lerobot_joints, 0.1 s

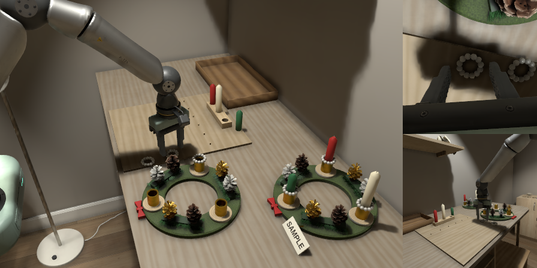R joints -22 38 -20 98 16 47 67, 574 74 924, 0 0 -100, -95 -31 0, 53. Torso joints 539. Camera 387 -767 1572, 26 78 -57, 94 -33 -1
{"j1.pos": -22.5, "j2.pos": 37.9, "j3.pos": -19.7, "j4.pos": 98.1, "j5.pos": 16.3, "j6.pos": 46.9, "j7.pos": 67.3, "grip.pos": 48, "t1.pos": 538.7}

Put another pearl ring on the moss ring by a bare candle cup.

{"j1.pos": -22.1, "j2.pos": 39.1, "j3.pos": -19.3, "j4.pos": 98.4, "j5.pos": 16.9, "j6.pos": 45.3, "j7.pos": 66.9, "grip.pos": 48, "t1.pos": 538.7}
